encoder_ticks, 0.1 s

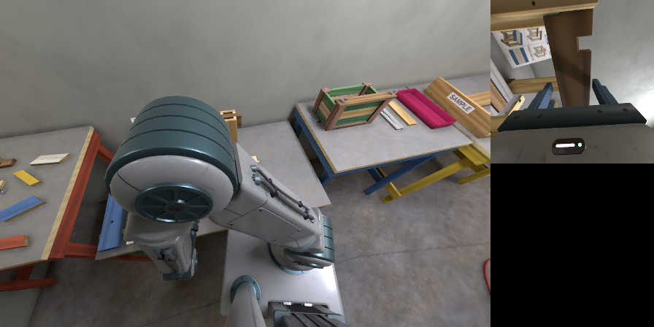R joints -82 30 23 140 -86 102 -101, 213 332 357, 100 9 1, -1 0 100, 78. Torso joints 482. Base. Camera -7 154 819, 53 3 -85, 5 -100 0
1114,2386,2304,3647,1074,3213,902,78,482,0,0,2048

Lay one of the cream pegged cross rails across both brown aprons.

1073,2382,2300,3641,1111,3217,901,78,482,0,0,2048
